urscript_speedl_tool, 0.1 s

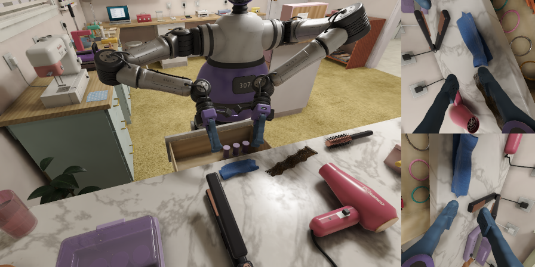R 37 448 506, 23 60 -77, 9 -80 -60, 35. L 180 447 528, -19 59 -79, -2 80 60, 35. Camera 694, -2 61 79, 100 3 0

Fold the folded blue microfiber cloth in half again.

speedl(in_tool([0.000, 0.000, 0.000, 0.00, 0.00, 0.00]), a=5) # right
rq_move(166) # right
speedl(in_tool([0.000, 0.000, 0.000, 0.00, 0.00, 0.00]), a=5) # left
rq_move(166) # left
